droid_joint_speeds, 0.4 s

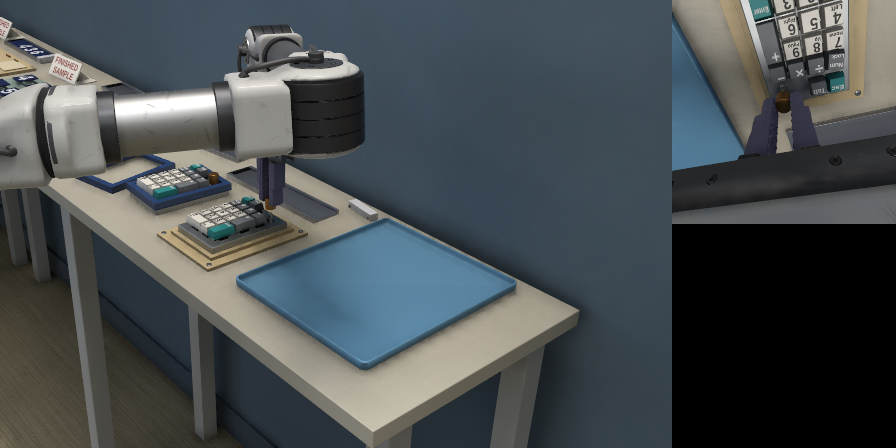R joints 22 93 -95 101 -88 84 -114, 689 244 66, 0 0 -100, -23 97 0, 15. Torso joints 628. Base. Camera 225 -798 593, 43 78 -45, 88 -47 3

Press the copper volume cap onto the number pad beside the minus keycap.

[0.00, -0.03, -0.04, -0.01, -0.04, -0.03, 0.00, 0.91, 0.000, 0.000, 0.000, 0.000]
